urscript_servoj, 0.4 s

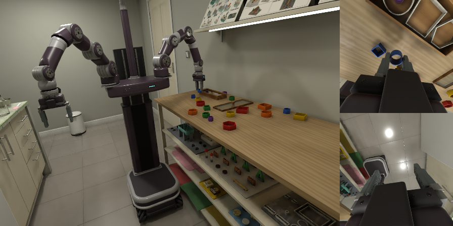R joints 38 42 3 89 0 46 -38, 425 -470 190, 0 0 -100, 0 -100 0, 94. L joints 108 38 20 101 1 22 4, -58 549 84, 1 -1 -100, 92 40 0, 35. Torso joints 794. Base. Camera 1401 -271 478, -89 32 -33, 37 92 -10
servoj([0.6580, 0.7291, 0.0448, 1.5594, 0.0009, 0.8113, -0.6586]) # right
rq_move(0) # right
servoj([1.8906, 0.6610, 0.3527, 1.7543, 0.0164, 0.3854, 0.0741]) # left
rq_move(159) # left
set_torso([0.794])
set_base([0.000, 0.000, 0.0000])

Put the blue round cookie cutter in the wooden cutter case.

servoj([0.6575, 0.7282, 0.0452, 1.5605, 0.0001, 0.8093, -0.6576]) # right
servoj([1.9389, 0.9485, 0.1861, 1.3293, 0.0017, 0.6806, -0.2519]) # left
rq_move(172) # left
set_base([0.000, 0.000, -0.0001])
